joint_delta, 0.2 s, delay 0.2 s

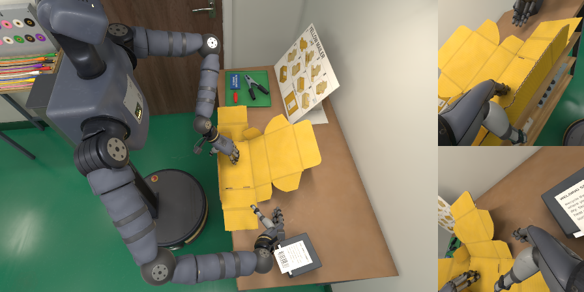R joints 26 53 -40 67 122 -56 18, 529 -299 939, -17 94 -29, 84 -2 -55, 96, tips 15 -12 123, 21 106 124, 4 106 125, -13 106 122, -28 104 102. L joints 75 13 -123 108 26 -62 98, 392 -27 873, -9 5 -100, -90 42 10, 96, tips 16 8 123, 21 -106 124, 4 -103 126, -12 -107 121, -28 -103 103. Torso joints 829. Base. Camera 360 -575 1901, 2 51 -86, 99 -10 -4

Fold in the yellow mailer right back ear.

R530481422546455546662500t500500499i500500500m500500500 L498498497489525513489499t500500500i500499500m500504501r500500500l500499500 B500500500
